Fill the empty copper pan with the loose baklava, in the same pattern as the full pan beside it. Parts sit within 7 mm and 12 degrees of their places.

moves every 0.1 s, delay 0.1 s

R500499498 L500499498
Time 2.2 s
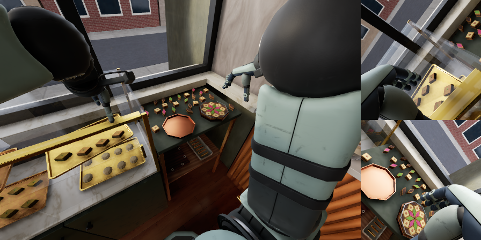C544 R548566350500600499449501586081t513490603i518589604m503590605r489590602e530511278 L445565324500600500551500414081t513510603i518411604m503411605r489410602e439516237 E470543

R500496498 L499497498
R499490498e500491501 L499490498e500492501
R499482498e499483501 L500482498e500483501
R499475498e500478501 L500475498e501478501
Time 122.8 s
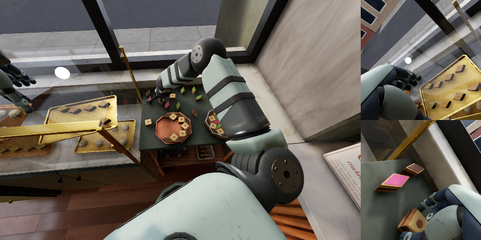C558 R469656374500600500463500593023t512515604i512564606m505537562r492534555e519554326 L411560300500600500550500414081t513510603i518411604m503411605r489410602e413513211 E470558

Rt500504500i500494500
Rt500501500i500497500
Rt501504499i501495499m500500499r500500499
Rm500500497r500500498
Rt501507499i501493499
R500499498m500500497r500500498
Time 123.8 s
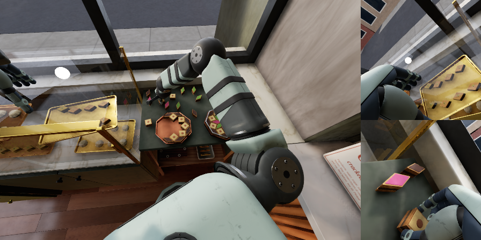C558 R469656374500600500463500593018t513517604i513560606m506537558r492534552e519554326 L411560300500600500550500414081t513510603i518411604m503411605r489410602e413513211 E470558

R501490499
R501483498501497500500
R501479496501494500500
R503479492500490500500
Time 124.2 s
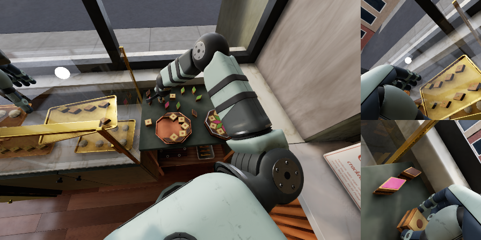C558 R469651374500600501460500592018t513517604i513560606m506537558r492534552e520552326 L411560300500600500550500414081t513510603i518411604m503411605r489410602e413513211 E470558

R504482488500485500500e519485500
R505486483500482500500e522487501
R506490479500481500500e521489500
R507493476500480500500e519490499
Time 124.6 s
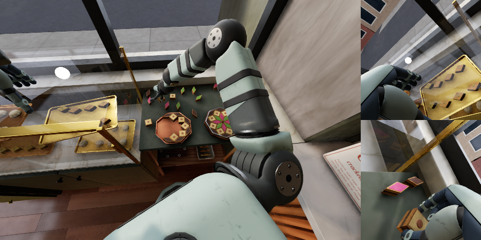C558 R470645368500600501442499581018t513517604i513560606m506537558r492534552e527545325 L411560300500600500550500414081t513510603i518411604m503411605r489410602e413513211 E470558

R508495474499480500500
R507497474499480500500
R507499474500480499500
R507500474500480499500
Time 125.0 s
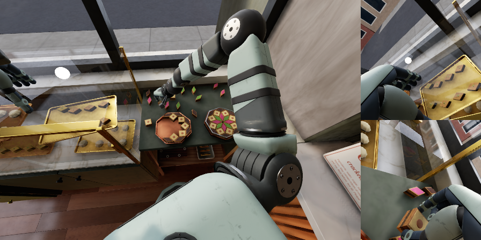C558 R473643358500600500421500561018t513517604i513560606m506537558r492534552e535540325 L411560300500600500550500414081t513510603i518411604m503411605r489410602e413513212 E470558

R507500474500480500500
R507500475500481500500
R507500474500481500500
R507501475500480500500
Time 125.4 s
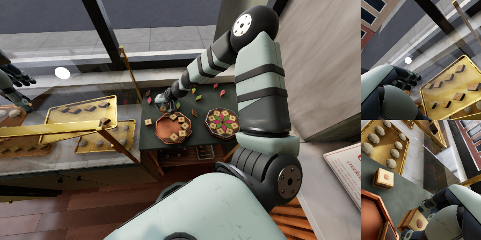C558 R476643348500600501407500536018t513517604i513560606m506537558r492534552e540539324 L411560300500600500550500414081t513510603i518411604m503411605r489410602e413513212 E470558

R507502476499480500500
R506505480499480499500
R504507484500481499500
R503506489500485500500
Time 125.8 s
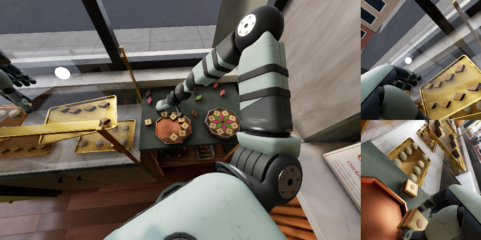C558 R479645339500600500400500508018t513517604i513560606m506537558r492534552e543539325 L411560300500600500550500414081t513510603i518411604m503411605r489410602e413513212 E470558

R502504493500489500500
R501502496500494500500
hold
hold
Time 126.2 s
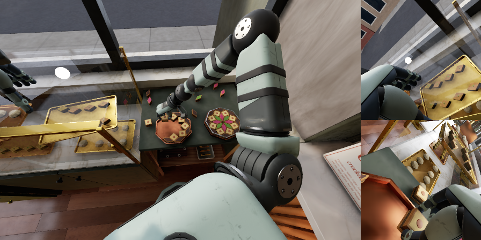C558 R479646336500600500400500494018t513517604i513560606m506537558r492534552e542540325 L411560300500600500550500414081t513510603i518411604m503411605r489410602e413513212 E470558

R500502500501500501500
R500506500502500501500
R500509500
R500509500501500500500
R500510499
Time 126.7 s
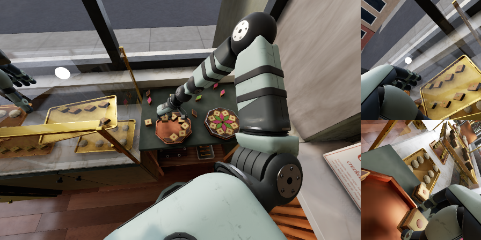C558 R479649337499600502400499494018t513517604i513560606m506537558r492534552e541542326 L411560300500600500550500414081t513510603i518411604m503411605r489410602e413513212 E470558

R500510499
R500509500
R500506502
R500504501
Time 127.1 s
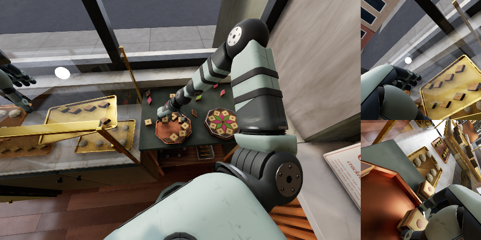C558 R479653337499600502400499494018t513517604i513560606m506537558r492534552e540546328 L411560300500600500550500414081t513510603i518411604m503411605r489410602e413513212 E470558

R500502500t500504500i500496499
Rt500501500i500499500
Rt500499500i500501500
hold
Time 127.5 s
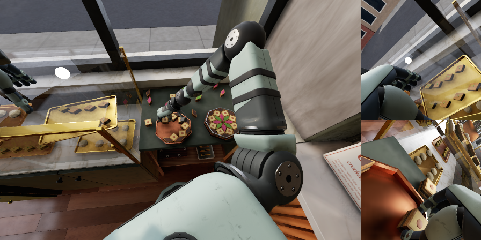C558 R479654338499600502400499494019t513517605i512560606m506537558r492534552e540547328 L411560300500600500550500414081t513510603i518411604m503411605r489410602e413513212 E470558

Rt500499500i500501500
Rt500499500i500501500
Rt500497500i500503500
Rt500496500i500506500m500500501r500500501
Rt500497500i500504500m500500503r500500502
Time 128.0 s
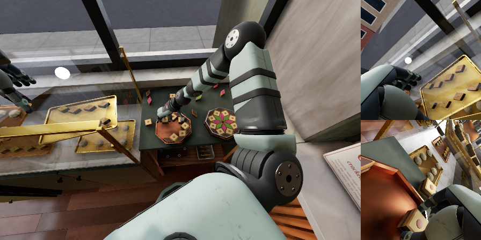C558 R479654338499600502400499494023t512514605i512563606m505537558r492534552e540547328 L411560300500600500550500414081t513510603i518411604m503411605r489410602e413513212 E470558

Rt500499500i500502499r500500503
Rt500501500m500500503r500500503
hold
hold
R501491499
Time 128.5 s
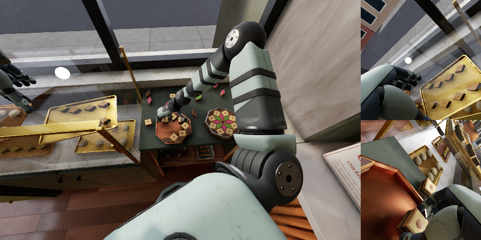C558 R479654338499600502400499494026t512513605i512566605m505537562r492534555e540547328 L411560300500600500550500414081t513510603i518411604m503411605r489410602e413513212 E470558

R500483500500501500500t500502500i500498500m500500501
R497480505500503500500t500503500
R493482511500505500500t500505500i500496500m500500498r500500498
R487486521500509500500t500501500i500500501m499500500r500500501
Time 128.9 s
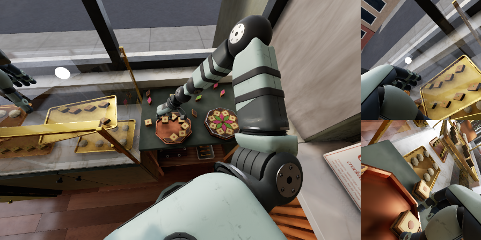C558 R478649339499600502400499496024t513514605i512565605m505537562r492534555e541543327 L411560300500600500550500414081t513510603i518411604m503411605r489410602e413513212 E470558

R483491529500513500500t500504499i500496500m500500499r500500499e492505502
R479496535500516500500t500499500i501500500m500500501r500500501
R478498540500518501500i500499500
R477498541500518501500i500501500
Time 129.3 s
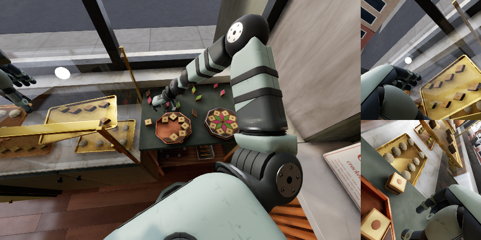C558 R471645350500600502401500513019t513518604i513562605m505537561r492534555e538543327 L411560300500600500550500414081t513510603i518411604m503411605r489410602e413513212 E470558

R477498540500518500500
R476499540500518500500
R477501539500517500500
R478504539500517501500
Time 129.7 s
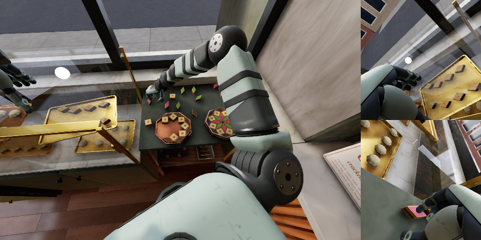C558 R461645368500600501407500538021t512516605i513563605m505537562r492534555e528550328 L411560300500600500550500414081t513510603i518411604m503411605r489410602e413513211 E470558

R479506537500518501500
R483507531500518500500
R487506524500517500500
R492504515500514501500
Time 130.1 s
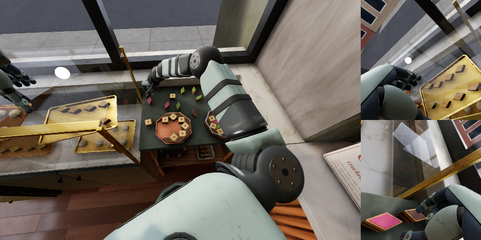C558 R452648383500600500420500560021t512516605i513563605m505537562r492534555e517561327 L411560300500600500550500414081t513510603i518411604m503411605r489410602e413513211 E470558

R496503508501510501500
R499501503501505500500
R500500500500502500500
hold
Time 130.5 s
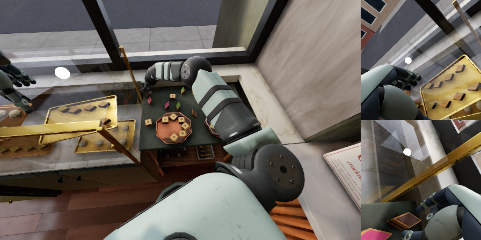C558 R449650388500600500430500571021t512516605i513563605m505537562r492534555e512567326 L411560299500600500550500414081t513510603i518411604m503411605r489410602e413513211 E470558

hold
hold
hold
R502498500
hold
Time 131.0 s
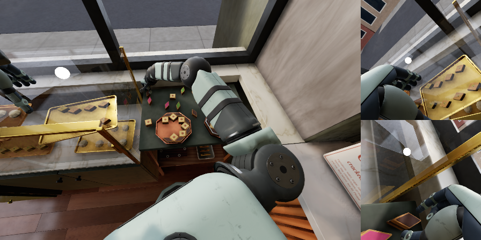C558 R449650388500600500430500572021t512516605i513563605m505537562r492534555e512567326 L411560300500600500550500414081t513510603i518411604m503411605r489410602e413513211 E470558

hold
hold
R499501500501499500500
R497504502
R498508501500499500500
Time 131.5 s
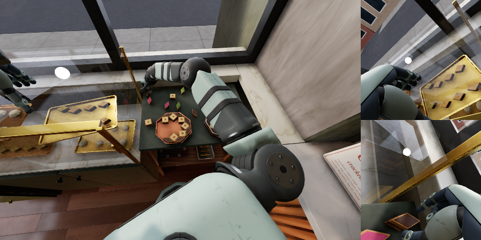C558 R449650389500600500430500571021t512516605i513563605m505537562r492534555e512567326 L411560300500600500550500414081t513510603i518411604m503411605r489410602e413513211 E470558

R500510500t500502500i500498500
R501508499t500506500i500495500
R501506499
Rt500505500i500495500
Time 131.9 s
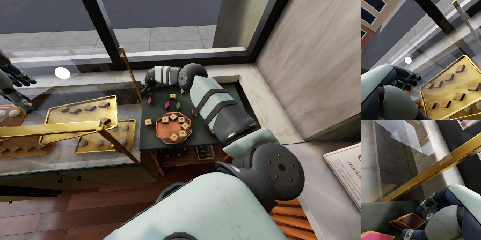C558 R448654389500600500429500571017t513519605i513560605m505537562r492534555e511572326 L411560300500600500550500414081t513510603i518411604m503411605r489410602e413513211 E470558

Rt500505500i500495500
Rt500504500i500495500
Rt500501500i500498500
Rt500504499i500495499m500500499r500500499
R502495498m500500497r500500498
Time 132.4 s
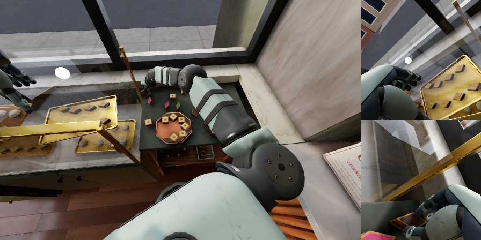C558 R448654390500600500429500571012t513522605i513557606m505537562r492534555e510573326 L411560300500600500550500414081t513510603i518411604m503411605r489410602e413513211 E470558

R502490498t501506499i501493499
R502483496t500506499m500500497r500500498
R503478492500501500500r500500498
R507478485500502500500m500500498
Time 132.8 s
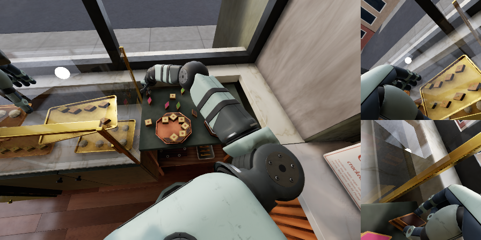C558 R448651389500600500429500571011t513523605i513556606m505537559r492534553e511569326 L411560299500600500550500414081t513510603i518411604m503411605r489410602e413513211 E470558

R511481476500503500500
R515487466500504500500e518467499
R518491458500504500500e520469498
R520495452500503500500
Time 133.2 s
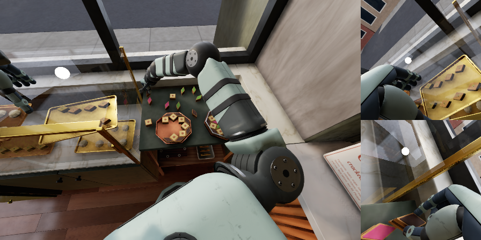C558 R452644380500600500432500574010t513523605i513555606m505537557r492534552e517555326 L411560299501600500550500414081t513510603i518411604m503411605r489410602e413513211 E470558

R521498449500503500500
R521499448500503500500
R521500448499503500500
R520502450499503499500
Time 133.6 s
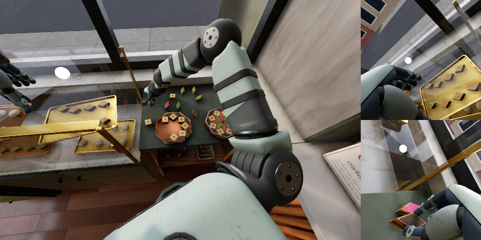C558 R461642360499600501436499577010t513523605i513555606m505537557r492534552e524543324 L411560300500600500550500414081t513510603i518411604m503411605r489410602e413513211 E470558

R519504453500504499500
R517505460500504500500
R513506469500503500500
R509506479500503500500e494503500
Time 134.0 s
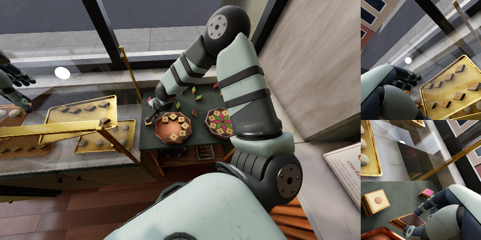C558 R469643341500600501441499581010t513523605i513555606m505537557r492534552e524537321 L411560300500600500550500414081t513510603i518411604m503411605r489410602e413513212 E470558

R506505487e496504501
R504503494499501500500
hold
hold
